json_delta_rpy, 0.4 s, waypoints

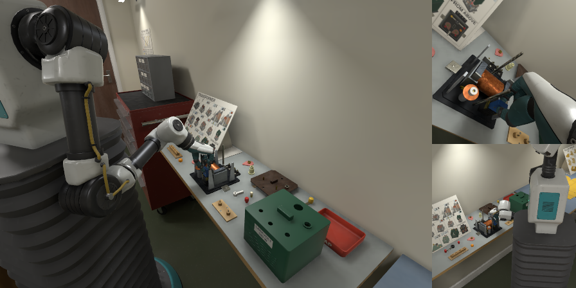R 288 -343 886, -6 -14 -99, 74 -67 5, 0, tips 15 37 124, 16 58 125, 7 45 63, -10 43 56, -22 41 51. Base. Camera -339 -615 1333, 84 30 -44, 32 -95 -3

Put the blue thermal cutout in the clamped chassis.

{"arm": {"position": {"x": -0.1, "y": 1.9, "z": -3.8}, "rotation": {"roll": -2.0, "pitch": -1.3, "yaw": -1.2}, "thumb": {"thumb_x": 4.2, "thumb_y": 22.9, "thumb_z": -9.9}, "index": {"index_x": 5.0, "index_y": -23.1, "index_z": -10.5}, "middle": {"middle_x": 0.0, "middle_y": 0.0, "middle_z": -0.1}, "ring": {"ring_x": -0.1, "ring_y": -0.4, "ring_z": 0.1}, "little": {"little_x": 0.5, "little_y": -0.3, "little_z": 0.1}}, "base": {"forward": 0.1, "left": 0.1, "turn_left": 0.0}}
